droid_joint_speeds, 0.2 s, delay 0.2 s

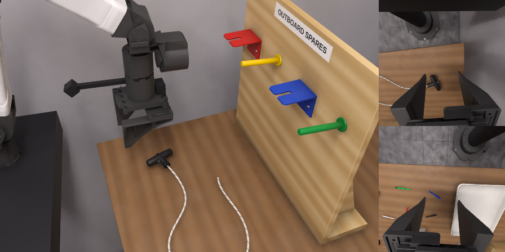R joints 0 27 93 59 91 -3, 399 -301 81, 1 -1 -100, -7 100 -1, 75. L joints -1 11 115 56 88 5, 313 295 81, -4 -4 -100, -10 99 -3, 75. Camera 325 -321 644, 16 72 -68, 97 -22 -1

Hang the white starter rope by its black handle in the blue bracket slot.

[0.00, 0.00, 0.00, 0.00, 0.00, 0.00, 0.00, -0.18, 0.19, -0.13, -0.08, -0.18, 1.36, 0.00]
